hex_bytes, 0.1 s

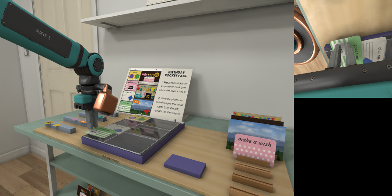R -206 226 634, 0 100 0, 52 0 86, 12. Camera 288, 0 19 98, 100 0 0

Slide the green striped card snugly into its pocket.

8037FC7FE800800800A13
